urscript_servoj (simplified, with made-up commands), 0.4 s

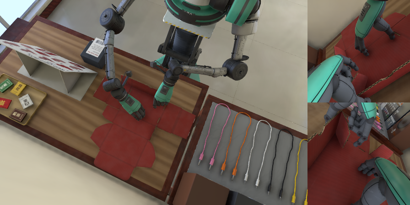R joints 63 27 -62 65 89 -63 -57, 574 -70 16, 1 1 -100, 17 99 2, 87, tips 12 -6 123, 20 96 126, 3 96 124, -12 97 122, -28 96 106. L joints 40 24 -53 111 11 -87 54, 486 28 49, 0 -1 -100, -100 4 0, 49, tips 15 -3 124, 15 -90 125, 6 -43 76, -10 -40 67, -21 -39 59. Torso joints 243. Base. Camera 822 120 975, -32 -11 -94, -42 91 3
right: servoj([1.1042, 0.4666, -1.0781, 1.1421, 1.5517, -1.0998, -0.9877])
right: rq_move(23)
right: set_thumb([0.012, -0.006, 0.123])
right: set_index([0.020, 0.096, 0.126])
right: set_middle([0.003, 0.096, 0.124])
right: set_ring([-0.012, 0.097, 0.122])
right: set_little([-0.028, 0.096, 0.106])
left: servoj([0.6946, 0.4115, -0.9230, 1.9295, 0.1976, -1.5221, 0.9420])
left: rq_move(126)
left: set_thumb([0.015, -0.003, 0.124])
left: set_index([0.015, -0.090, 0.125])
left: set_middle([0.006, -0.043, 0.076])
left: set_ring([-0.010, -0.040, 0.067])
left: set_little([-0.021, -0.039, 0.059])
set_torso([0.243])
set_base([0.000, 0.000, 0.0000])

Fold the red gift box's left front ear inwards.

right: servoj([1.0980, 0.4500, -1.0922, 1.1116, 1.5448, -1.1031, -0.9973])
right: rq_move(33)
right: set_thumb([0.015, -0.002, 0.125])
right: set_index([0.021, 0.095, 0.126])
right: set_middle([0.004, 0.097, 0.126])
right: set_little([-0.028, 0.098, 0.106])
left: servoj([0.7013, 0.4132, -0.9171, 1.9339, 0.2089, -1.5247, 0.9306])
left: rq_move(132)
left: set_thumb([0.016, -0.004, 0.124])
left: set_index([0.015, -0.087, 0.120])
left: set_middle([0.006, -0.043, 0.074])
left: set_ring([-0.010, -0.040, 0.066])
